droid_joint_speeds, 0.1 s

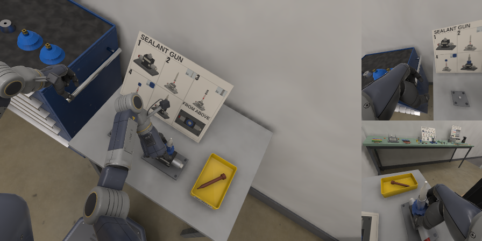R joints -57 54 46 45 -74 -115 161, 474 -34 121, 35 -33 -88, -68 -73 0, 26, tips 15 18 124, 14 73 125, 7 45 63, -10 43 56, -22 41 51. L joints 89 41 -69 121 44 -85 38, 435 327 239, 15 -31 -94, -91 -42 0, 21, tips 15 -22 124, 15 -73 125, 6 -43 74, -10 -40 66, -21 -39 59. Torso joints 711. Base. Camera 174 -118 959, 45 11 -88, 50 -85 15

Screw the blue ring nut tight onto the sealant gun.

[-0.11, 0.07, 0.40, 0.03, -0.26, 0.14, 0.02, 0.74, 0.003, -0.029, 0.000, 0.000, 0.024, 0.001, 0.000, 0.000, 0.000, 0.000, 0.000, 0.000, 0.000, 0.000, 0.000, 0.05, -0.05, -0.05, -0.01, -0.03, 0.04, -0.05, 0.78, 0.000, 0.000, 0.000, 0.000, 0.000, 0.000, 0.000, 0.000, 0.000, 0.000, 0.000, 0.000, 0.000, 0.000, 0.000, 0.015, 0.000, 0.000, 0.00]
